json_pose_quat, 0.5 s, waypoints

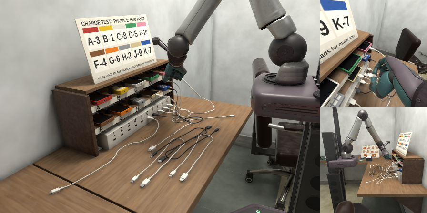R 520 -20 188, 48 -4 -87, -8 -100 0, 2, tips 17 34 106, 19 57 108, 7 45 64, -10 42 57, -21 41 52. Base. Camera 111 922 479, 40 -84 -37, -91 -41 -5
{"arm": {"position": [0.520, -0.020, 0.188], "rotation": [0.012, 0.968, -0.037, 0.250], "gripper": 0.002, "thumb": [0.017, 0.034, 0.106], "index": [0.019, 0.057, 0.108], "middle": [0.007, 0.045, 0.064], "ring": [-0.010, 0.042, 0.057], "little": [-0.021, 0.041, 0.052]}, "base": [0.000, 0.000, 0.000]}

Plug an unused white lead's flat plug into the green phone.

{"arm": {"position": [0.466, 0.047, 0.138], "rotation": [-0.007, 0.971, 0.037, 0.234], "gripper": 0.000, "thumb": [0.017, 0.038, 0.104], "index": [0.019, 0.053, 0.106], "middle": [0.007, 0.045, 0.063]}}
